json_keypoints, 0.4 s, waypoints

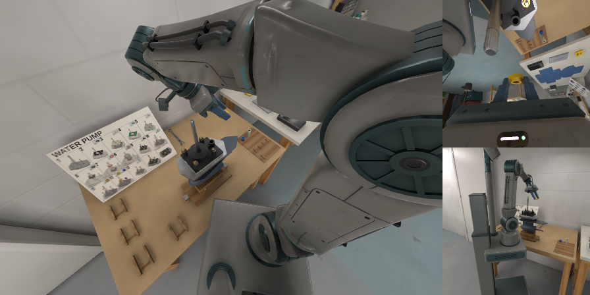R 333 206 441, 28 -58 -77, 90 43 1, 31. Base. Head 9 55. Camera -5 161 739, 57 9 -82, 15 -99 0
{"arm": {"points": [299.8, 275.7, 532.6, 310.4, 195.3, 440.6, 356.3, 216.9, 441.0]}, "base": [0.0, 0.0, 0.000], "head": [0.153, 0.958]}

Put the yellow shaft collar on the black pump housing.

{"arm": {"points": [224.3, 334.8, 579.0, 264.0, 264.1, 487.2, 297.7, 299.5, 487.6]}}
